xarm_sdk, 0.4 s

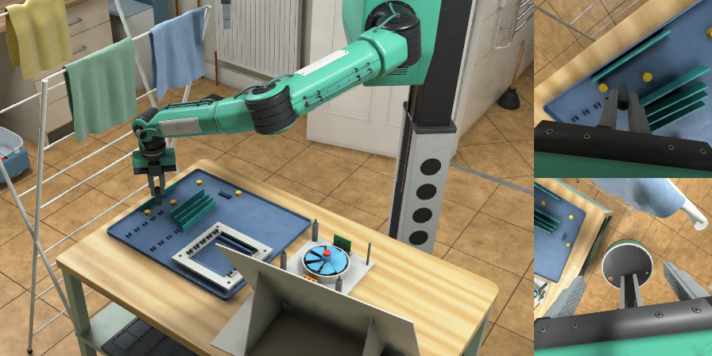R 500 -39 1297, 0 0 -100, 0 -100 0, 110. L 703 290 932, 0 0 -100, -99 -11 0, 15. Base. Camera 503 1781 2018, -5 -82 -58, -100 6 1
right.set_servo_cartesian([499.9, -39.0, 1297.0, 179.9, 0.1, 0.0])
right.set_gripper_position(850)
left.set_servo_cartesian([703.2, 289.7, 932.4, 179.9, -0.1, -83.8])
left.set_gripper_position(114)
base.move(0.0, 0.0, 0.0)

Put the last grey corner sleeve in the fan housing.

right.set_servo_cartesian([499.7, -39.3, 1296.9, 179.9, 0.1, 0.0])
left.set_servo_cartesian([668.9, 306.1, 995.4, 180.0, -0.1, -83.1])
left.set_gripper_position(59)
base.move(0.1, 0.0, 0.0)
